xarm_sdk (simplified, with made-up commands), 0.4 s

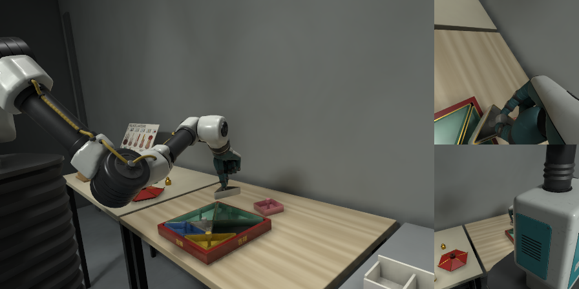R 496 -414 119, 2 -1 -100, 98 18 1, 3, tips 16 33 124, 16 59 125, 7 45 63, -10 42 56, -22 42 51. Base. Camera -310 -849 408, 86 48 -17, 47 -88 -9
arm.set_servo_cartesian([496.2, -413.9, 119.5, 179.2, 0.5, 100.6])
arm.set_gripper_position(30)
arm.move_thumb(15.6, 33.2, 124.1)
arm.move_index(16.2, 58.5, 125.4)
arm.move_middle(6.7, 44.8, 62.6)
arm.move_ring(-10.0, 42.2, 56.1)
arm.move_little(-21.7, 41.6, 51.2)
base.move(0.0, 0.0, 0.0)

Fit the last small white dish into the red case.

arm.set_servo_cartesian([420.2, -496.3, 118.8, 179.1, 0.2, 114.4])
arm.set_gripper_position(0)
arm.move_thumb(17.2, 46.2, 120.0)
arm.move_index(17.6, 46.3, 120.9)
arm.move_middle(6.7, 44.9, 62.6)
arm.move_ring(-10.8, 43.6, 55.5)
arm.move_little(-21.4, 41.6, 51.1)
base.move(0.0, -0.2, 0.0)
